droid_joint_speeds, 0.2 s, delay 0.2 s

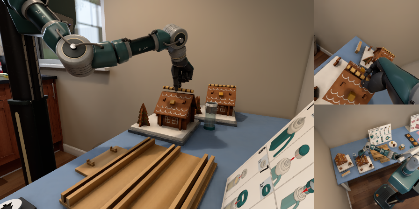R joints 43 11 -34 75 54 -78 -38, 600 29 190, -1 0 -100, 36 93 0, 2, tips 16 35 125, 16 59 126, 7 44 70, -10 41 63, -21 40 57. Torso joints 844. Base. Camera 604 -718 308, -12 96 -25, 99 13 2

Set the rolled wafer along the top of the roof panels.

[0.00, 0.00, -0.02, 0.00, 0.01, 0.03, -0.10, 1.00, 0.000, 0.000, 0.000, 0.000, 0.000, 0.000, 0.000, 0.000, 0.000, 0.000, 0.000, 0.000, 0.000, 0.000, 0.000, 0.000, 0.000, 0.000, 0.00]
